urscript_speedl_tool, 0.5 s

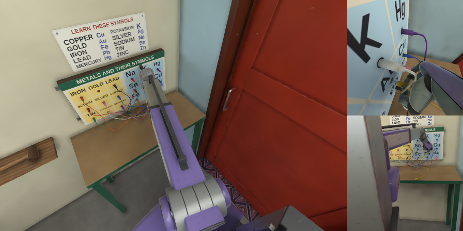R -169 674 850, -53 81 26, 78 34 53, 0, tips 17 37 104, 20 57 104, 7 33 70, -8 29 64, -17 31 56. Base. Camera 855, 0 74 67, 100 0 0

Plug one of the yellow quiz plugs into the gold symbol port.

speedl(in_tool([0.000, 0.006, 0.005, 0.00, 0.00, 0.00]), a=5)
rq_move(255)
set_thumb([0.000, 0.000, 0.000])
set_index([0.000, 0.000, 0.000])
set_middle([0.000, 0.000, 0.000])
set_ring([0.000, 0.000, 0.000])
set_little([0.000, 0.000, 0.000])
set_base([0.000, 0.000, 0.000])
